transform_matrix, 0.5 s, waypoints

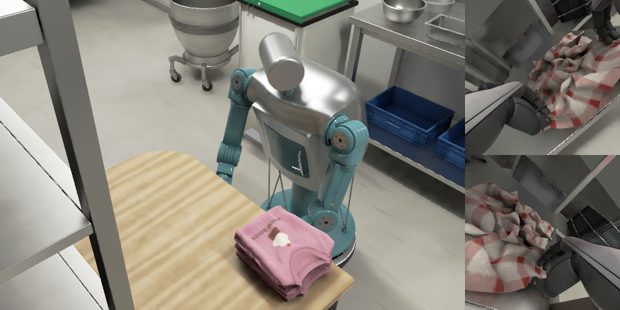R 577 -109 315, 3 -1 -100, 97 -25 3, 25, tips 16 30 122, 21 68 124, 4 71 124. L 559 107 316, 1 0 -100, -100 0 -1, 0, tips 16 -42 123, 22 -57 125, 4 -56 125. Base. Camera 1269 903 1848, -53 -58 -62, -74 67 0
right matrix: 0.254 0.967 0.033 0.577 0.967 -0.254 -0.007 -0.109 0.002 0.033 -0.999 0.315; gripper: 0.025; thumb: 0.016 0.030 0.122; index: 0.021 0.068 0.124; middle: 0.004 0.071 0.124
left matrix: 0.001 -1.000 0.007 0.559 -1.000 -0.001 -0.002 0.107 0.002 -0.007 -1.000 0.316; gripper: 0.000; thumb: 0.016 -0.042 0.123; index: 0.022 -0.057 0.125; middle: 0.004 -0.056 0.125
base: 0.000 0.000 0.000

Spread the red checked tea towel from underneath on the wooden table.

right matrix: 0.255 0.966 0.034 0.576 0.967 -0.255 -0.009 -0.109 0.000 0.035 -0.999 0.310; gripper: 0.024; thumb: 0.015 0.028 0.124; index: 0.021 0.066 0.125; middle: 0.004 0.067 0.125
left matrix: 0.000 -1.000 0.007 0.559 -1.000 0.000 -0.001 0.107 0.001 -0.007 -1.000 0.315; thumb: 0.018 -0.064 0.112; index: 0.020 -0.042 0.118; middle: 0.004 -0.050 0.121
